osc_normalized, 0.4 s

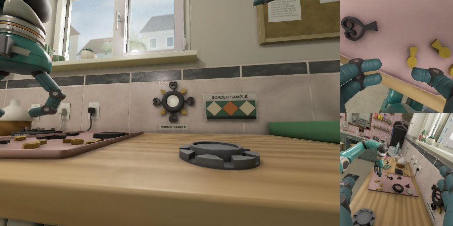R 427 -203 1232, 5 100 -7, 95 -2 33, 126, tips 0 -75 146, 12 74 147, -12 74 147. L 357 321 915, 0 0 -100, 48 -88 0, 40, tips 0 29 130, 12 -28 130, -12 -28 130. Base. Head 6 -5. Camera 173 10 903, 99 11 9, 11 -99 0

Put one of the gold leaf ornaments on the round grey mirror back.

[0.000, 0.000, 0.000, 0.000, 0.000, 0.000, -1.00, 0.000, 0.000, 0.000, 0.000, 0.000, 0.000, 0.000, 0.000, 0.000, 0.000, 0.000, 0.000, 0.000, 0.000, 0.000, 0.36, 0.000, 0.000, 0.000, 0.000, 0.000, 0.000, 0.000, 0.000, 0.000, -0.001, -0.187, -0.034, 0.000, 0.000]
